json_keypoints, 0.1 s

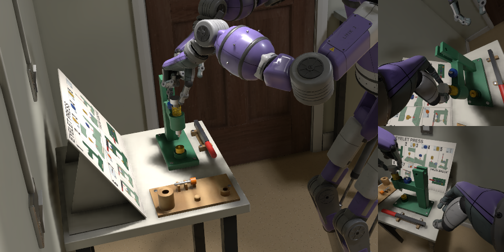R 472 -212 163, 0 47 -88, 100 0 0, 30, tips 15 25 125, 21 69 125, 4 70 125, -12 70 122. L 571 2 203, 29 18 -94, -50 87 2, 14, tips 16 -26 124, 15 -65 126, 7 -45 63, -10 -43 56. Base. Camera 832 1398 904, -18 -86 -49, -97 24 -7
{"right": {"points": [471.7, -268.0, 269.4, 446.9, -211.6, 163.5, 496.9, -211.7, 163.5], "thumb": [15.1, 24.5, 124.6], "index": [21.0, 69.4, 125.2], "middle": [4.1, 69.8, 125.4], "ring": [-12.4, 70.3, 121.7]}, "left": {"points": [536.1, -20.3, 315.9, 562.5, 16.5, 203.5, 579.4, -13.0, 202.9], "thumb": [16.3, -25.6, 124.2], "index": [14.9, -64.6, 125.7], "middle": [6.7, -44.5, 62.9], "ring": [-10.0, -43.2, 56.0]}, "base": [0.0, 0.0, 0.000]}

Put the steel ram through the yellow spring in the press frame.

{"right": {"points": [471.4, -268.0, 269.3, 446.6, -211.6, 163.3, 496.7, -211.7, 163.3], "thumb": [14.7, 24.3, 124.8], "index": [20.9, 69.4, 125.2], "ring": [-12.4, 70.4, 121.7]}, "left": {"points": [536.0, -20.3, 307.9, 566.0, 10.4, 195.3, 576.0, -7.0, 195.0], "thumb": [17.3, -43.2, 119.4], "index": [18.2, -46.8, 119.7], "middle": [6.7, -44.6, 62.9]}, "base": [0.2, 0.1, 0.000]}
